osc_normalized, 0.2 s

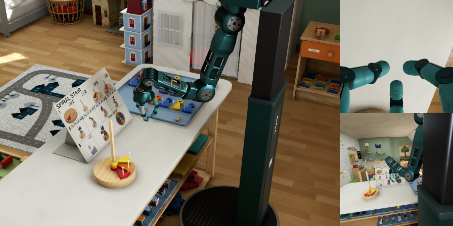R 380 180 142, -13 -11 -99, -95 30 9, 22, tips 0 -20 152, 17 10 152, -17 10 152. Base. Camera -529 1862 1327, 37 -77 -52, -90 -43 1

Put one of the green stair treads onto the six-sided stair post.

[0.052, -0.369, -0.029, -0.025, 0.034, -0.473, 0.69, 0.000, 0.000, 0.000, 0.000, 0.000, 0.000, 0.000, 0.000, 0.000, 0.000, 0.000, 0.000]
